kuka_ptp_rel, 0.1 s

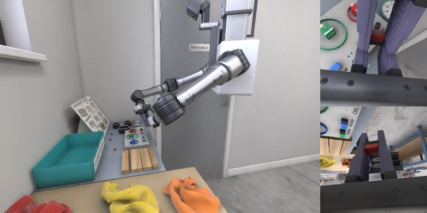R joints 68 4 -84 58 99 -86 -98, 524 61 988, -43 25 -87, -50 -87 0, 19. L joints 58 38 -100 110 -10 -47 86, 511 68 957, 75 -43 -50, -50 -87 0, 19. Torso joints 473. Base. Camera 219 973 1292, 21 -95 -22, -98 -22 -1

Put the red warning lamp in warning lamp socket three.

R: GRIP(0.0)
L: GRIP(28.7)
